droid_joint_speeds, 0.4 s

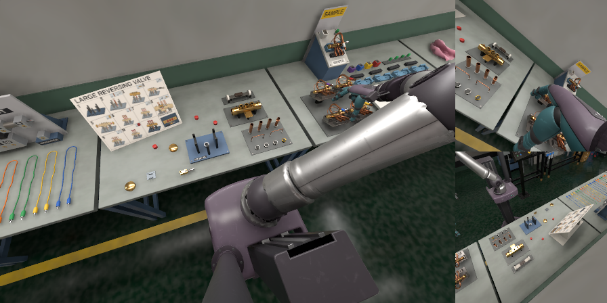R joints 89 36 22 84 28 53 -88, 313 -473 288, 0 0 -100, 100 0 0, 96, tips 15 -12 123, 24 105 124, 6 106 125, -10 40 66, -21 39 59. Torso joints 813. Base. Camera 1 132 823, 44 -14 -89, -30 -95 0

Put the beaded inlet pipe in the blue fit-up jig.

[-0.14, 0.16, 0.11, 0.07, -0.07, -0.06, -0.23, 0.23, 0.001, 0.041, 0.005, 0.000, -0.040, 0.003, 0.001, -0.039, 0.000, 0.000, 0.000, 0.000, 0.000, 0.000, 0.000, 0.000, 0.000, 0.000, 0.000]
